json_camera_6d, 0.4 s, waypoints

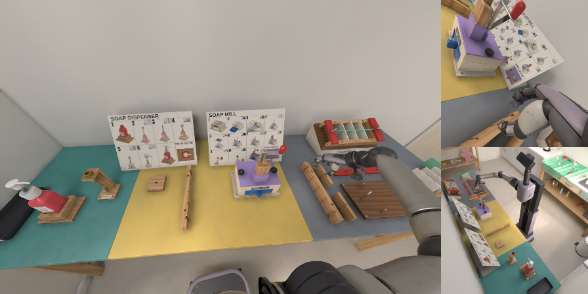R 447 102 648, -5 71 70, -53 -61 59, 34, tips 12 16 104, 20 63 106, 5 63 105, -9 34 55. Base. Head -12 46. Camera 683, 0 -70 -72
{"arm": {"position": [0.447, 0.102, 0.648], "rotation": [-0.848, 0.342, -0.405, -0.528, -0.614, 0.587], "gripper": 0.034, "thumb": [0.012, 0.016, 0.104], "index": [0.020, 0.063, 0.106], "middle": [0.005, 0.063, 0.105], "ring": [-0.009, 0.034, 0.055]}, "base": [0.000, 0.000, 0.000], "head": [-0.202, 0.800]}

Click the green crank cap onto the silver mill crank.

{"arm": {"position": [0.507, 0.178, 0.670], "rotation": [-0.977, 0.127, -0.172, -0.211, -0.699, 0.683], "gripper": 0.034, "thumb": [0.012, 0.016, 0.104], "index": [0.021, 0.063, 0.105], "middle": [0.005, 0.063, 0.105], "ring": [-0.009, 0.034, 0.055]}, "base": [0.000, 0.000, 0.000], "head": [-0.202, 0.800]}
